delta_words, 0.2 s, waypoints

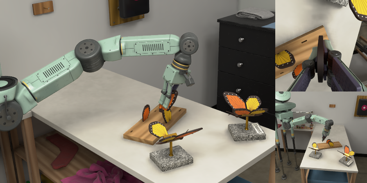R 80 675 1498, -35 94 3, -74 -26 -62, 4. Camera 852, -2 39 92, 100 4 0

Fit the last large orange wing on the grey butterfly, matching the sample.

R left 1 near 5 tipnear 4 ccw 8 tipleft 2 close 4
